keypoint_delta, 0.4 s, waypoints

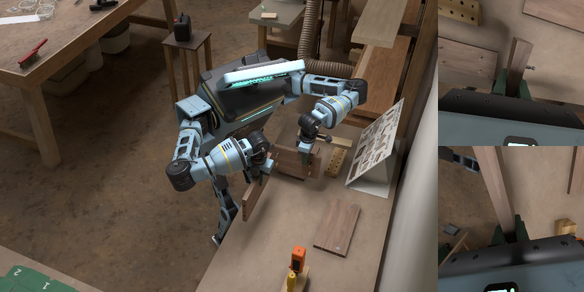R 91 1292 1181, 0 100 -1, 91 -1 -42, 18. L 309 1339 1341, 0 100 -1, -42 -1 -91, 18. Base. Camera 2312, -3 68 73, 100 5 0

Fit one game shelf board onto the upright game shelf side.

R498499499517500492484500507 L499499498506499518491499486 B500502505
